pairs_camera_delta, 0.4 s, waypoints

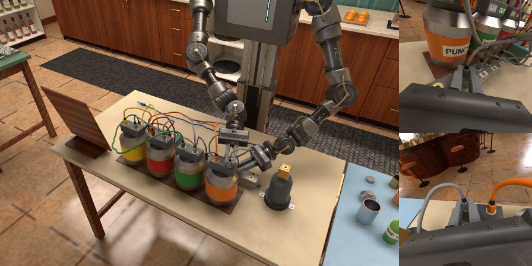R 109 100 1030, -18 87 -46, -98 -12 15, 15. L 167 146 1199, -90 44 -3, -32 -59 74, 15. Base. Camera 935, 0 -77 -63

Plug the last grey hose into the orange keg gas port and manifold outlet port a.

R: position x=+0 y=-1 z=-1 rotation rx=+2.4 ry=+0.3 rz=-0.4 grip=-14 | L: position x=+0 y=-1 z=-1 rotation rx=+0.8 ry=+0.9 rz=-0.9 grip=-9 | base forward=+0 left=+0 turn_left=+0.0
